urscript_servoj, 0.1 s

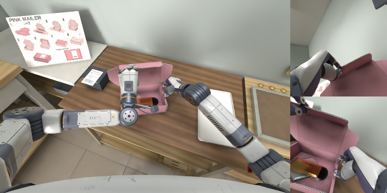R joints 19 31 -36 107 23 -52 47, 561 -100 90, 16 41 -90, 98 4 19, 12, tips 15 28 124, 15 66 125, 6 44 74, -10 40 66, -21 39 60. L joints 49 29 -92 106 -63 -85 106, 575 43 236, 96 -6 -27, -27 -4 -96, 0, tips 15 -41 123, 17 -52 126, 7 -45 63, -10 -42 56, -22 -42 51. Torso joints 776. Base. Head 0 55. Camera 119 0 658, 58 0 -81, 0 -100 0
servoj([0.3362, 0.5492, -0.6199, 1.8742, 0.4077, -0.9027, 0.8195]) # right
rq_move(222) # right
set_thumb([0.015, 0.028, 0.124]) # right
set_index([0.015, 0.066, 0.125]) # right
set_middle([0.006, 0.044, 0.074]) # right
set_ring([-0.010, 0.040, 0.066]) # right
set_little([-0.021, 0.039, 0.060]) # right
servoj([0.8611, 0.5044, -1.6134, 1.8534, -1.1073, -1.4832, 1.8515]) # left
rq_move(255) # left
set_thumb([0.015, -0.041, 0.123]) # left
set_index([0.017, -0.052, 0.126]) # left
set_middle([0.007, -0.045, 0.063]) # left
set_ring([-0.010, -0.042, 0.056]) # left
set_little([-0.022, -0.042, 0.051]) # left
set_torso([0.776])
set_base([0.000, 0.000, 0.0000])
set_head([-0.0009, 0.9514])

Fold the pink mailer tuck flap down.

servoj([0.3347, 0.5452, -0.6240, 1.8588, 0.4043, -0.8944, 0.8156]) # right
rq_move(203) # right
set_thumb([0.011, 0.021, 0.126]) # right
set_index([0.015, 0.067, 0.125]) # right
set_middle([0.007, 0.044, 0.075]) # right
set_ring([-0.010, 0.041, 0.066]) # right
servoj([0.8546, 0.4877, -1.6513, 1.7820, -1.1737, -1.5024, 1.9074]) # left
rq_move(254) # left
set_thumb([0.020, -0.073, 0.105]) # left
set_index([0.025, -0.013, 0.101]) # left
set_ring([-0.011, -0.042, 0.056]) # left
set_little([-0.021, -0.041, 0.051]) # left
set_torso([0.774])
set_base([0.000, 0.000, -0.0001])
